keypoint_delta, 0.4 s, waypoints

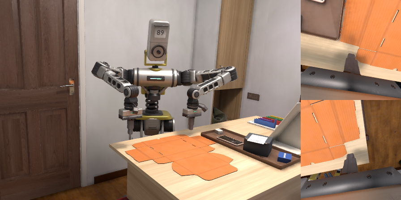R -87 420 1212, 0 100 0, -84 0 -54, 0. L 260 458 1433, -1 100 1, -84 0 -55, 0. Base. Camera 507, 1 20 98, 100 -4 0

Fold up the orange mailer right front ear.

R500536497500500500500500499 L500499500500500500500500500 B500500500
